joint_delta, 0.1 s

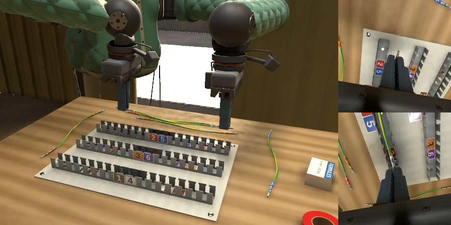R joints 114 53 -117 114 -79 80 17, 702 -269 890, -3 -2 -100, 64 -76 0, 3. L joints 92 10 -89 71 89 -90 -81, 910 -118 891, 5 -1 -100, 63 -77 4, 3. Torso joints 523. Camera 1369 -534 1177, -79 47 -40, 51 86 1

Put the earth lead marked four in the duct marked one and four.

R496524497460494514440497 L498444501423489513481497 T501
